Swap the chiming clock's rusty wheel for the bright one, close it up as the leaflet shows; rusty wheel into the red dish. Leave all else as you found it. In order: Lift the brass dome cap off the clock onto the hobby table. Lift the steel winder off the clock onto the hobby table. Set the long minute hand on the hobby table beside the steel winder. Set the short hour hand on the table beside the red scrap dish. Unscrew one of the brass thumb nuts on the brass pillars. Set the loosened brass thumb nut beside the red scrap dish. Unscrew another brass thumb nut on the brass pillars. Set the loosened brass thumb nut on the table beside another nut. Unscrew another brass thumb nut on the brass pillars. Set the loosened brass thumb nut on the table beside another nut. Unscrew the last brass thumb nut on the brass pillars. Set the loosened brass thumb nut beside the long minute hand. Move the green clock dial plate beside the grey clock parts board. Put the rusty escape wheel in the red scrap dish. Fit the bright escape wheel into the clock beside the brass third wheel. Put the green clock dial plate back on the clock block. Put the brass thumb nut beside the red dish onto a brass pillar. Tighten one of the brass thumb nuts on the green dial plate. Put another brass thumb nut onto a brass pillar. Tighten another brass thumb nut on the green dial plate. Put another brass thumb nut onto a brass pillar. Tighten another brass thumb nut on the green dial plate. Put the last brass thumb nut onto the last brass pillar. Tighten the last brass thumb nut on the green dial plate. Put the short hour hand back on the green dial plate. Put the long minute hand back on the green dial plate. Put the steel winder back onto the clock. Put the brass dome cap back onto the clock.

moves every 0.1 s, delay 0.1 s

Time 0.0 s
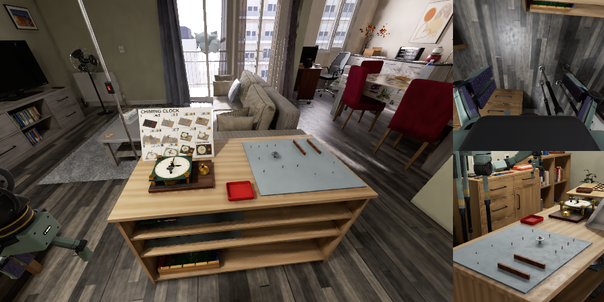C533 R400608297500600500599500515120e410586216

hold
B502498501
B508493505
B516485510
B524478515
B531471519
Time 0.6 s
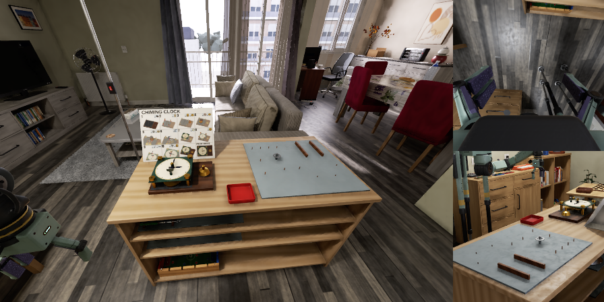C533 R400608297500600500599500515120e410586216

B536467523
B540463525
B543461527
B543461527
B544461527
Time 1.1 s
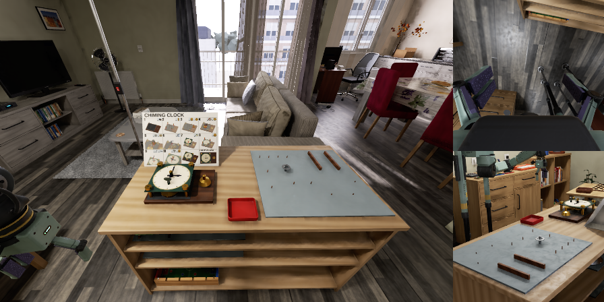C534 R400608297500600500599500515120e410586216

B541462526
B538465524
B533470521
B526476516
B519483512
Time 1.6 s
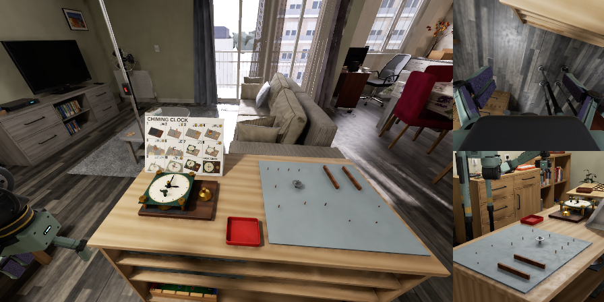C534 R400608297500600500599500515120e409586215

B511490507
hold
hold
hold
hold
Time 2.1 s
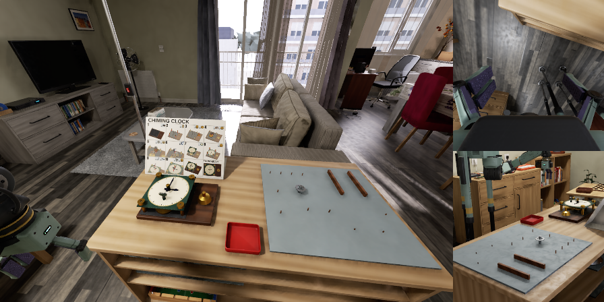C533 R400608297500600500599500515120e410586216

hold
R504495508e498487504
R509490518500500500460e497472509
R516488532500500500460e496456519
R522490545500500500460e497446528
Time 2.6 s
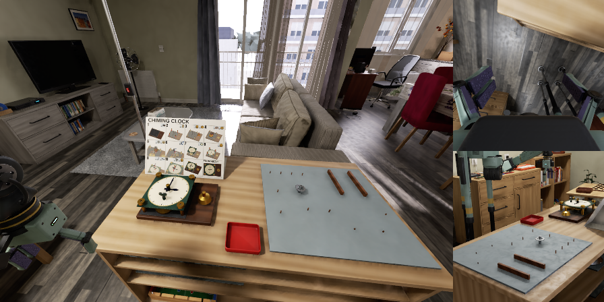C533 R403606302500600500599500515118e409581218

R526492555500500500460e499444539
R529494559501500500460e498462549
R529496559501500500460e497481555
R530498560501500500460e498491559
R530500561501500500460e502494561
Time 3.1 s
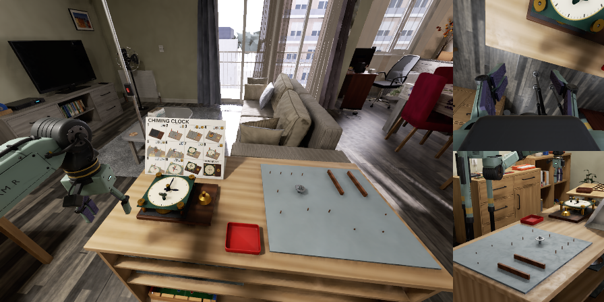C533 R417603330500600499599500515078e408559239

R530501562501500500460e506496562
R529503560501500500464e510498561
R529504560e514500560
R528507556e517502556
R524511549e517505548
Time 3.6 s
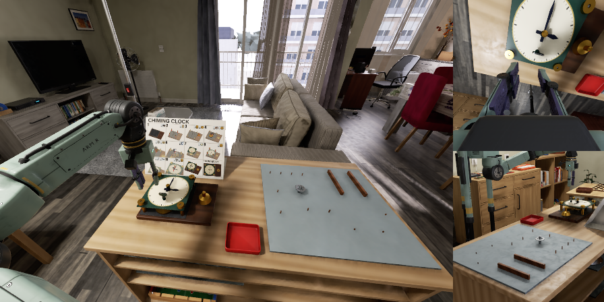C534 R432604361500600499599500515032e412557272

R516515534
R509516518
R503511507
hold
hold
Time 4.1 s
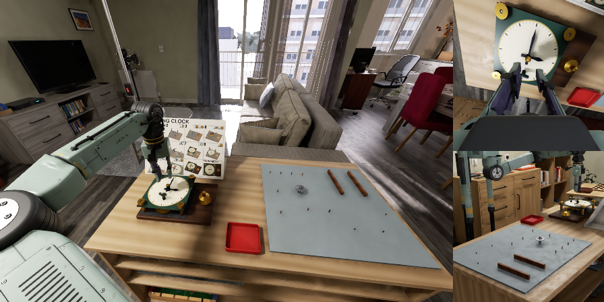C534 R439609374500600500599500515028e418560287

hold
hold
hold
R499501499
hold
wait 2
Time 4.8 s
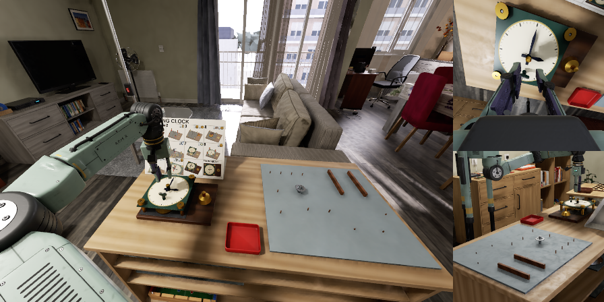C533 R438610374500600500599500515028e417560287

R500508502
R500518505
R499526507
R499528507e500512506
R500524504e500508504
R500520502
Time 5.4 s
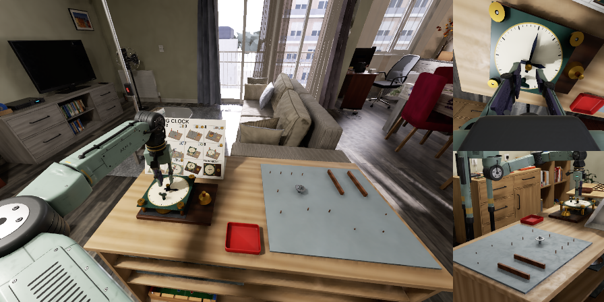C534 R438619376500600500599500516028e417565288

R500511500
hold
hold
R500500500500500500481
R500500500
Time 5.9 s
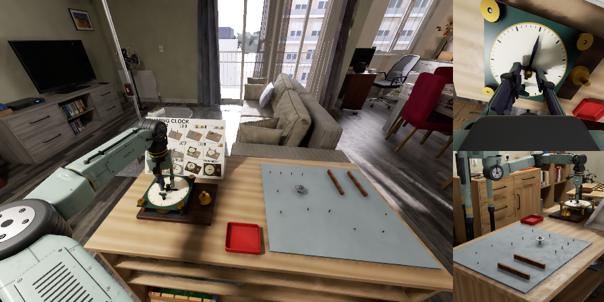C533 R438624376500600500599500515028e417567289

hold
hold
hold
hold
hold
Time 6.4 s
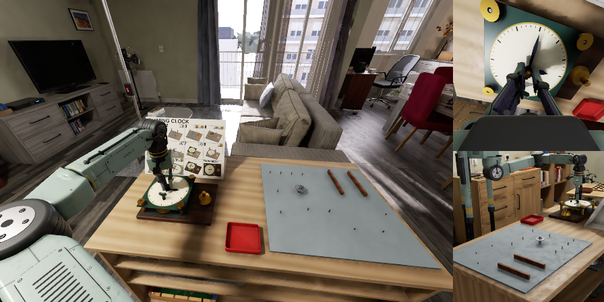C534 R438624376500600500599500515013e417567289

R500500500500500500495
R500500500500500500504
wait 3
R500489500
R496479501
R478475502
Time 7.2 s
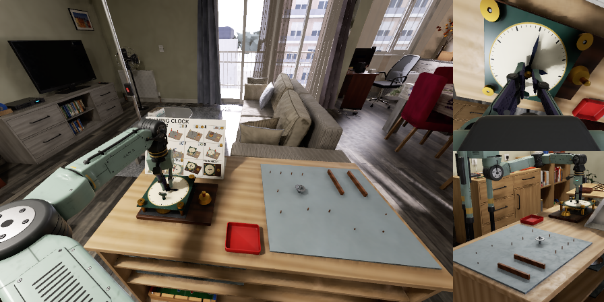C534 R438623376500600500599500516012e417567288

R458483504e501493499
R442494506e500500500
R438505507e501505504
R440519506e501512507
R446532506e502517509
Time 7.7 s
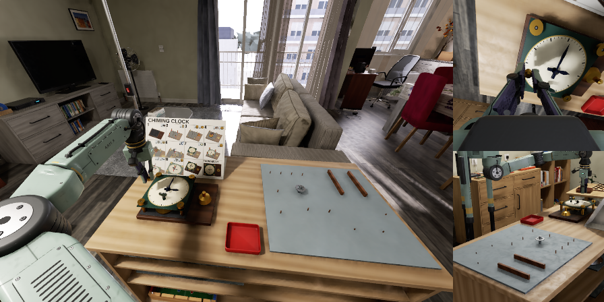C533 R417617379501600500599499515012e418566289

R468547503
R488555502
R500550500
R501538500
R500525500e499510499
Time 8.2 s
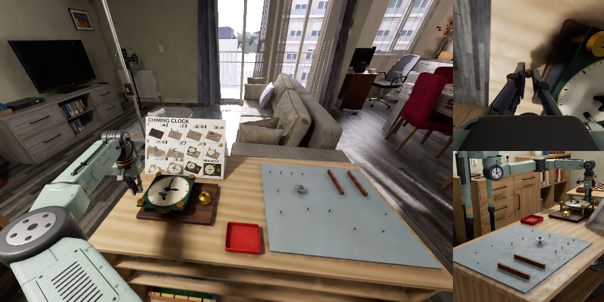C534 R402639380500600499599500515012e417577292

R500517500500500500515
R501508500
R501503500
hold
hold
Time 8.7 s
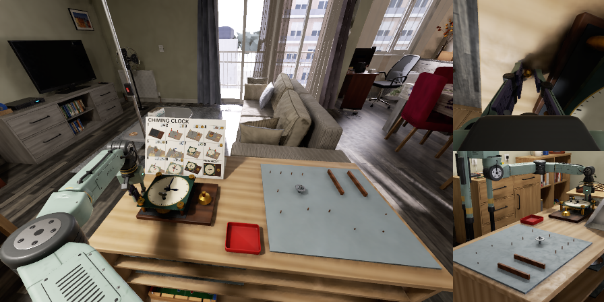C534 R402647380500600500599500515026e417581292

hold
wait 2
R500490500
R500479500
R500466500
R500459500500498500494e502478500
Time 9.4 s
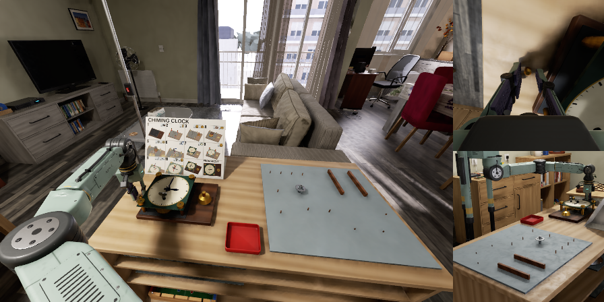C534 R402643380500600500599500515027e417579291

R505453498500486500500e502472498
R512450495500473500500
R525455488500462500500
R538460482500454500500e495474480
R549469477500450499500e494475477
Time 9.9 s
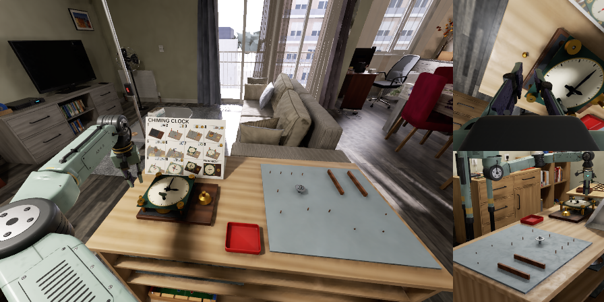C534 R408619378500600500588500547022e417567288

R553480475499451499500e496478478
R551493476499455499500e497484481
R546503479499460499500e498489486
R530511486500472498500e498495491
R514516493500484499500
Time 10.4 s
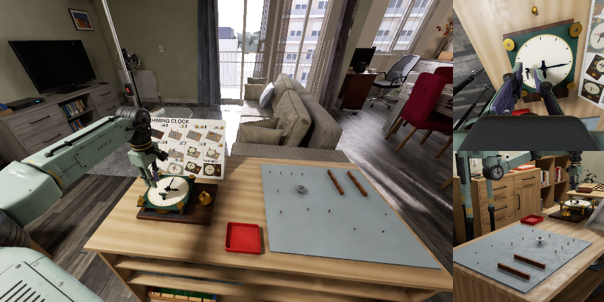C533 R433611366499600500524500597022e415556278

R504512498499493499500
R502505500
hold
hold
R500510500
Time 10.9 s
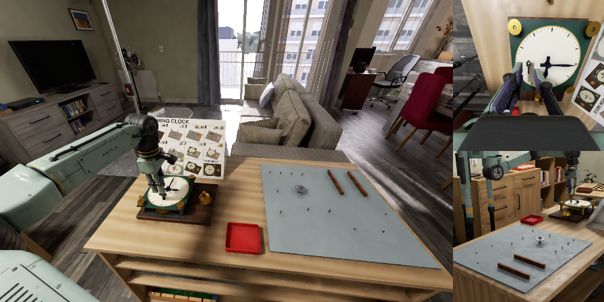C533 R437615364500600500509500600022e414557277

R500519500500501500500
R500522499
R500519500
R501512500
hold
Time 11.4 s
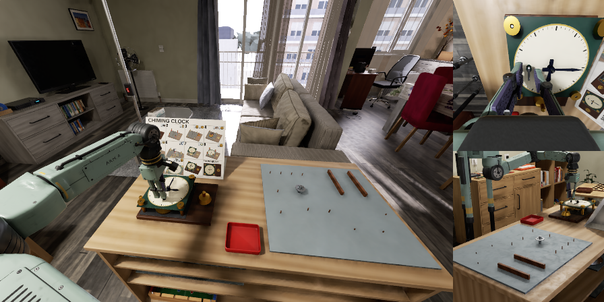C534 R437623364500600500510500599022e413561277

hold
R499499500500501500478
hold
R500500500
hold
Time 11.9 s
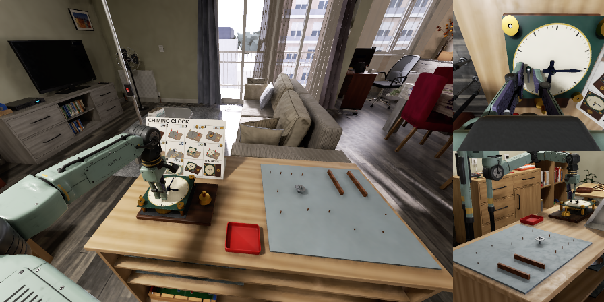C534 R437624364500600500511500599014e413561277

hold
hold
hold
hold
hold
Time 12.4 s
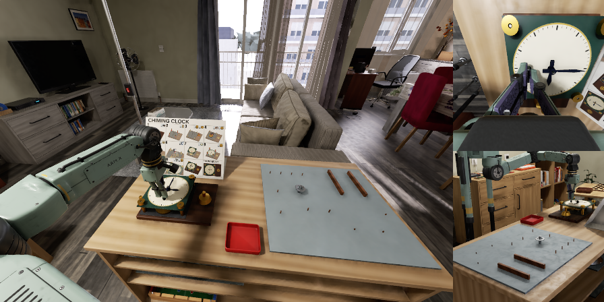C534 R437624364500600500511500599003e413561277

hold
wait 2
R500489500e501493497
R497478500e503487498
R481470501e502488495
R463474504500499499500e501493496
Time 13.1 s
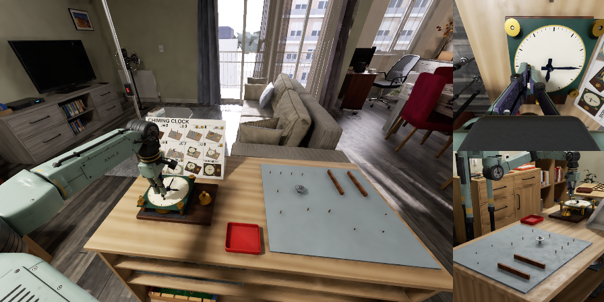C533 R436618364500600500511500599003e413559277

R446485506e499501497
R438497506e499506502
R438515506e498514504
R445530505e497520506
R462546504e496525504
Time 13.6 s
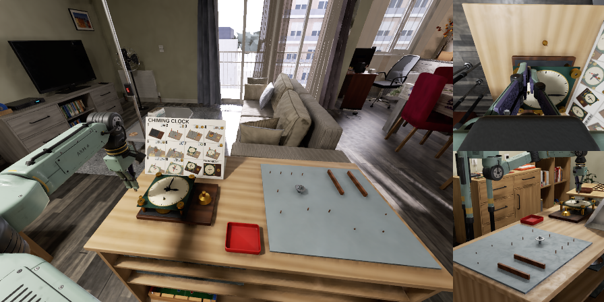C533 R407616367502600500510500599003e413560277

R482554502501500502500e495525501
R495549501
R500537500
R501525500
R500517500500500500516
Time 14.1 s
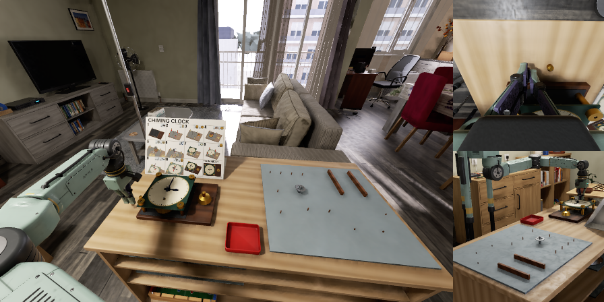C533 R400639368500600500510500599003e411572278

R500509500
hold
hold
hold
hold
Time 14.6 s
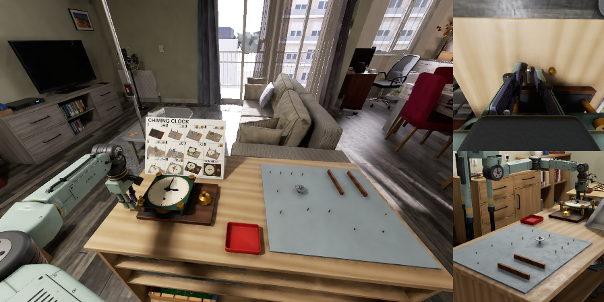C533 R400642368500600500510500599022e411575278

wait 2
R500489500
R500476500
R500462500e503478500
R502456500500502500504
R511457503500516500500
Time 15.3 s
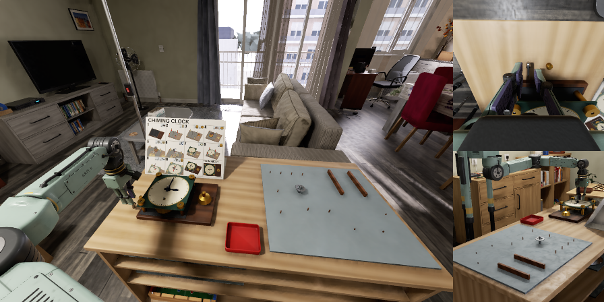C533 R400633368500600500510500599022e411570278

R523463506500533500500
R537472509500547500500e506487509
R546480510500553500500e506491511
R550486511499556500500e507496514
R552490512499557500500e508499517
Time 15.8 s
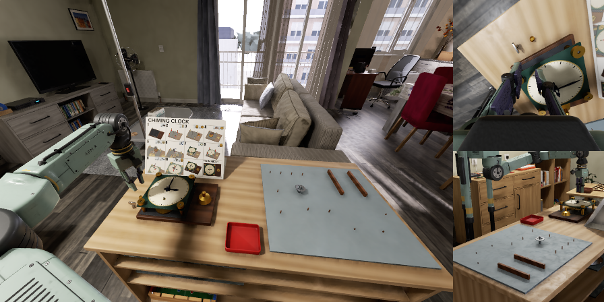C533 R414616371500600500565500576026e414562281

R550496512500554500500e508501518
R546502510500549499500e507505517
R530511507500535499500e504508512
R514515504500520500500
R505511501500509500500
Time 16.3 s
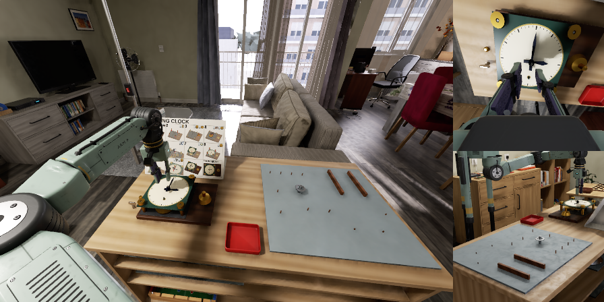C533 R436614376500600500600500502026e418563289

R501504500
hold
hold
R500509499
R499518499
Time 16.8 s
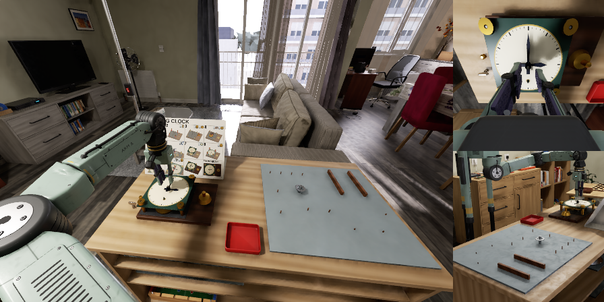C534 R438618376500600500599500489026e418565289

R499523500
R500520500
R500512500
hold
hold
